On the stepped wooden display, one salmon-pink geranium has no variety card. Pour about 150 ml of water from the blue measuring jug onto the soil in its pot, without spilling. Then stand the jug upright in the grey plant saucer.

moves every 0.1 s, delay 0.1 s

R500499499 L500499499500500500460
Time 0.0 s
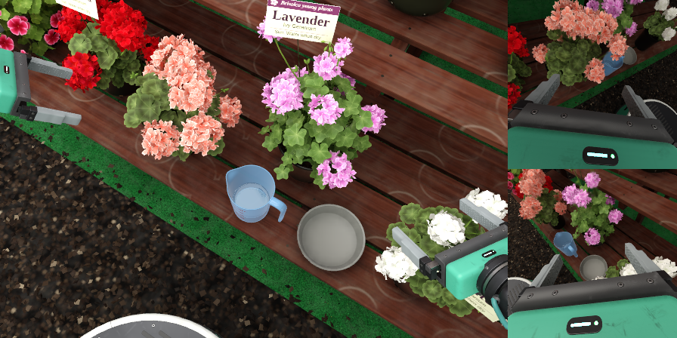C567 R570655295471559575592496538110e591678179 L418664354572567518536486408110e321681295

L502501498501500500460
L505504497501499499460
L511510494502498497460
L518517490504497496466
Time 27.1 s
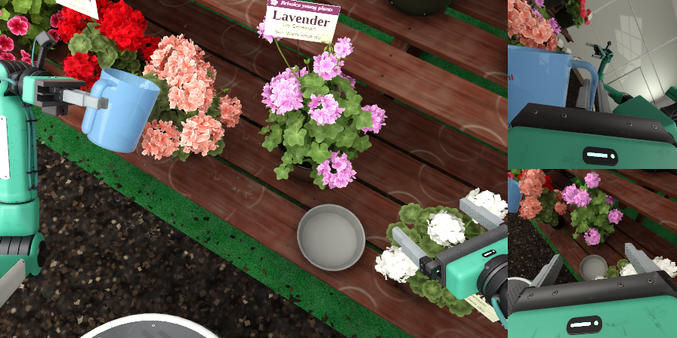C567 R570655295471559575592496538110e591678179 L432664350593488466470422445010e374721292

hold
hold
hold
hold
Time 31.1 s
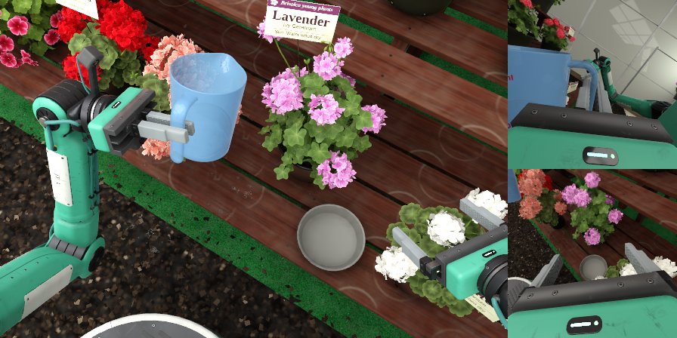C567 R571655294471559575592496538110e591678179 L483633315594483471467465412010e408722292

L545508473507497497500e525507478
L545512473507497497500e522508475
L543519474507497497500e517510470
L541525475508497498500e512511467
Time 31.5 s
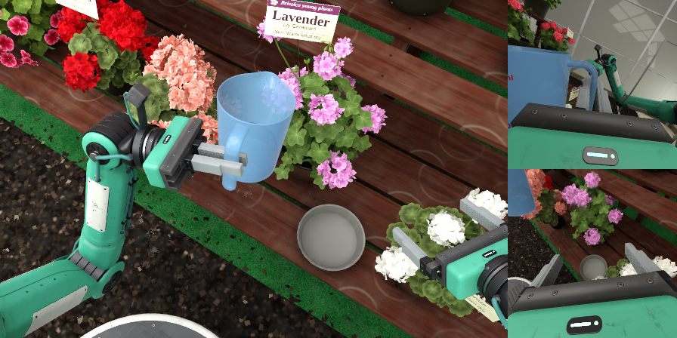C567 R571655294471559575592496538110e591678179 L502637304595481473469476408010e417725282

L537532477507497498500e506512464
L534537479506496498500e500513463
L530543482506496499500e495513463
L527546484506496499500
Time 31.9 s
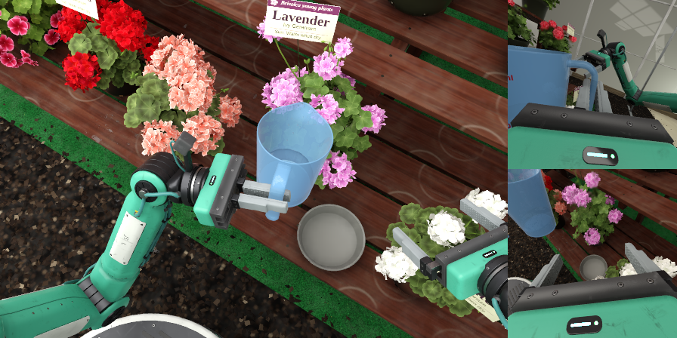C567 R571655294471559575592496538110e591678179 L517652295595481477474485405010e418731266

L525547485505497499500
L524547485505497499500
L523546485506497499500e492506472
L523546485506496499500
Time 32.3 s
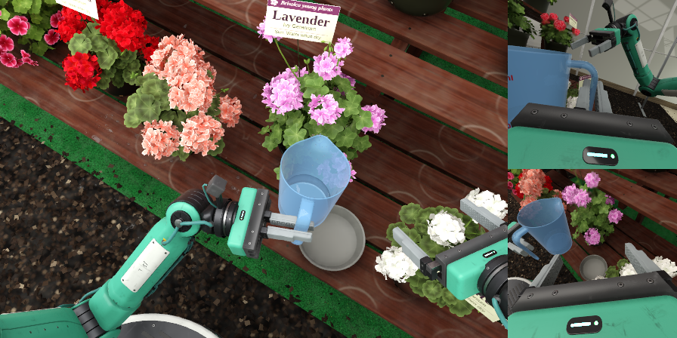C567 R571655294471559575592496538110e591678179 L528672289596481480479492403010e414734253

L523545486505496499500
L523546486505497499500
L523545487505497499500e501501482
L522545488505496499500e504500482
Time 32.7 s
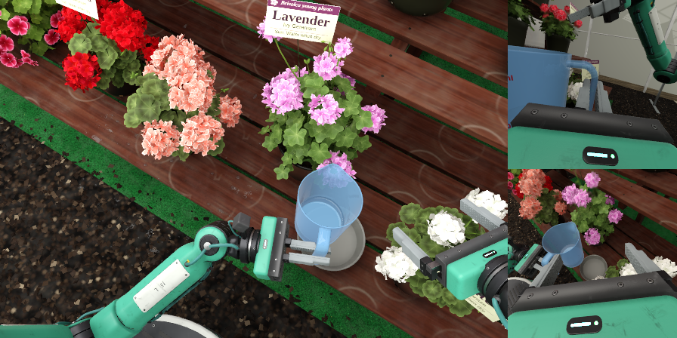C567 R571655294471559575592496538110e591678179 L539692284597481484484499401010e413735244

L522546489505496499500e501500493
L520547493504497500500e500500503
L518548498503497500500e502499507
L517549502503497500500e506498507
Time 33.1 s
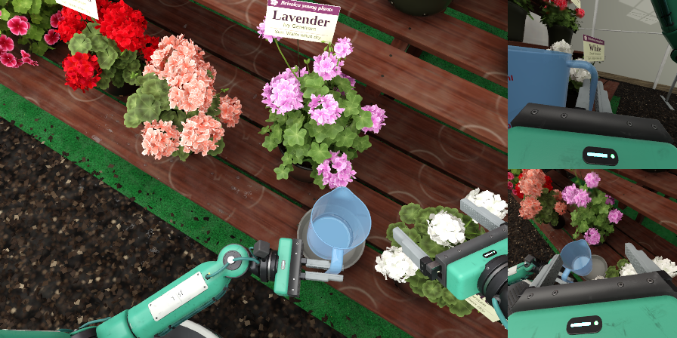C567 R571655294471559575592496538110e591678179 L548713281597480488489503401010e414735242

L516550504502497500500e509498509
L514548506501497500500e511498512
L511544509e510497516
L506537511502498500500e509496517
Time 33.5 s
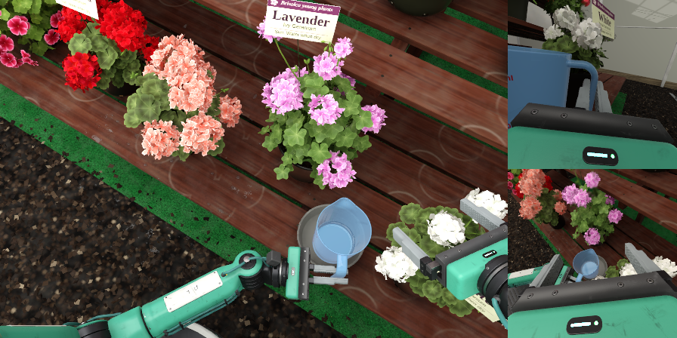C567 R571655294471559575592496538110e591678179 L555734283598481491492503400010e418734247

L503526510e506497516
L501520508
L500513505
L500508504e504498506
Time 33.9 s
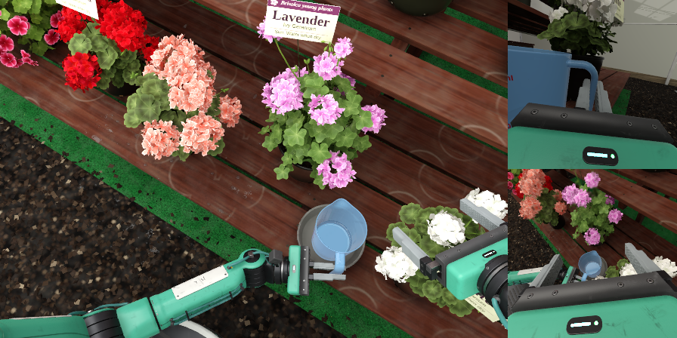C567 R571655294471559575592496538110e591678179 L556744287598481492493504400010e421733251

L500503502e501499507
Le501499504
hold
hold
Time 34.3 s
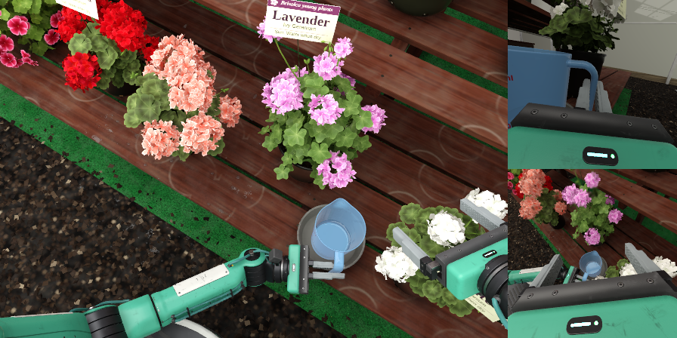C567 R571655294471559575592496538110e591678179 L556746287598481492493504400010e421732253

hold
L499499499
L498500498502501499500
L498501498
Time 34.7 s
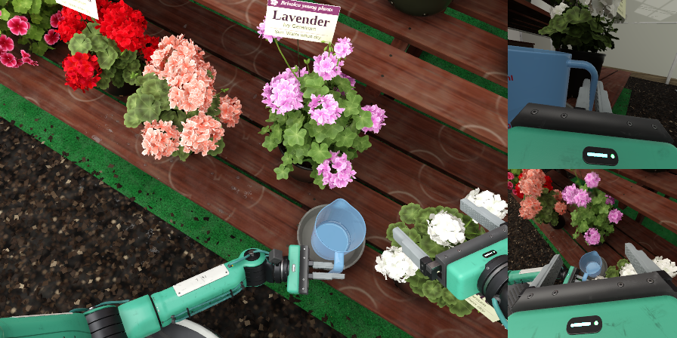C567 R571655294471559575592496538110e591678179 L556746287598481492493505400010e421732252

L499501500
L500501500
L500502500
L499498500
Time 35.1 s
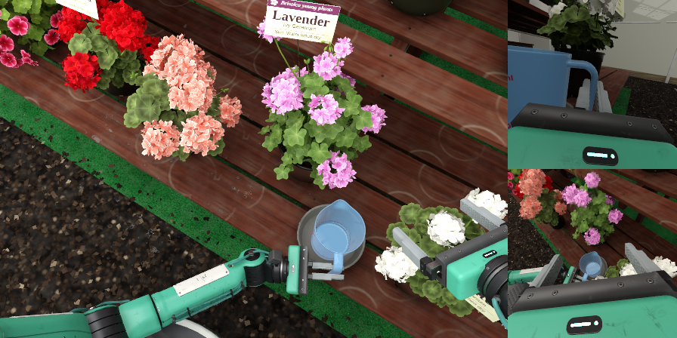C567 R571655294471559575592496538110e591678179 L556747287598481491492506400010e421732252

L499498500
hold
hold
hold
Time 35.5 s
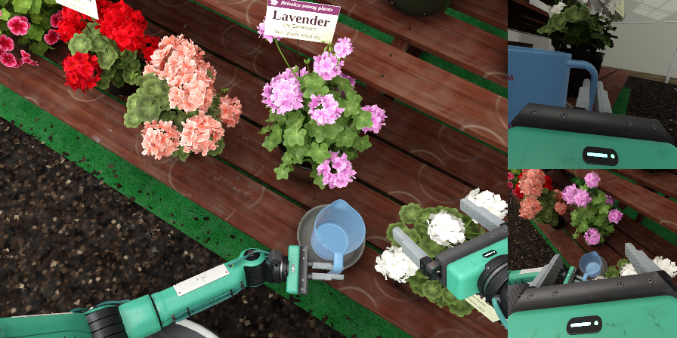C567 R571655294471559575592496538110e591678179 L556747287598481491492505400010e421732252

hold
L499499500500500500522
hold
L499499500500500500500
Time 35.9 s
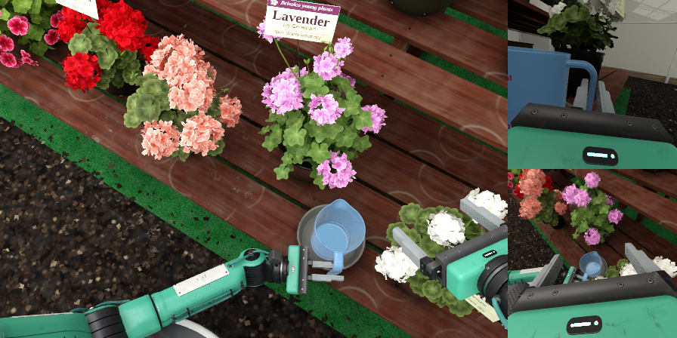C567 R571655294471559575592496538110e591678179 L556747287598481491492505400032e421732253

hold
hold
hold
hold
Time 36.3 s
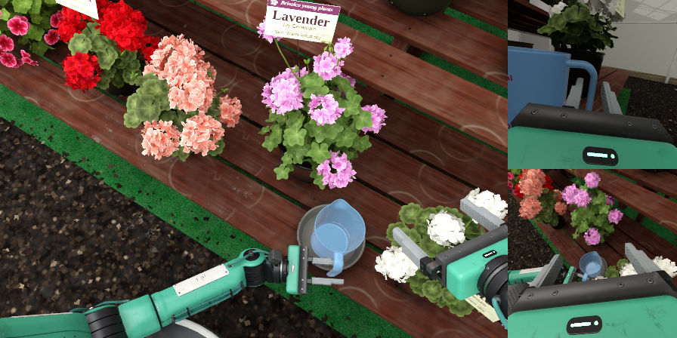C567 R571655294471559575592496538110e591678179 L555747287598481491492505400032e421732253

L496499500
L492498500
L485498501
L478498502
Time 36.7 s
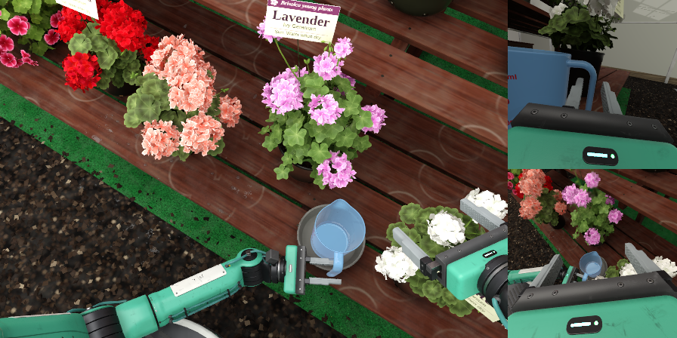C567 R571655294471559575592496538110e591678179 L552746287598481491492505400032e418733252

L470497503
L465496503
L463496504
L465496504
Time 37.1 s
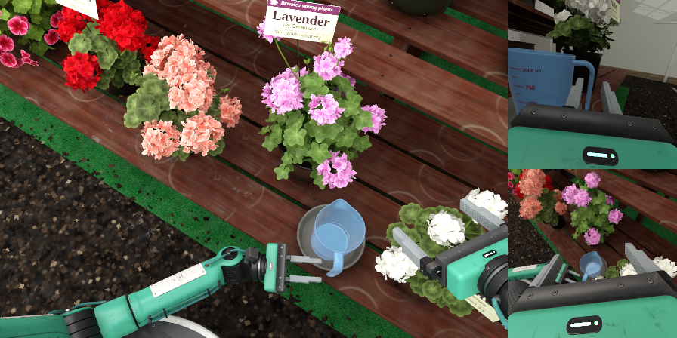C567 R571655294471559575592496538110e591678179 L538745288598481492492505400032e404736251

L469497503
L476497502
L484498501
L491498501
